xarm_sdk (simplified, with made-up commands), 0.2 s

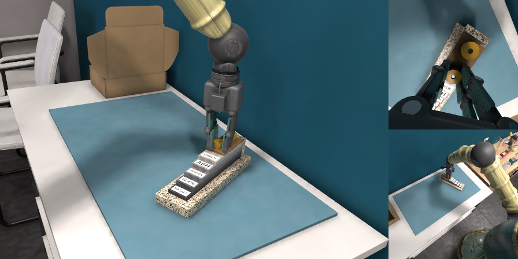R 672 -510 107, 0 -1 -100, 7 -100 1, 25. Base. Camera -57 -766 515, 82 37 -45, 43 -90 5
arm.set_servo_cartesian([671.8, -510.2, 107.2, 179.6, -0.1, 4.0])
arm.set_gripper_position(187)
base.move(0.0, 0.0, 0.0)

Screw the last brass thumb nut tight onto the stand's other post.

arm.set_servo_cartesian([672.0, -509.1, 107.8, 179.6, -0.1, 4.4])
arm.set_gripper_position(278)
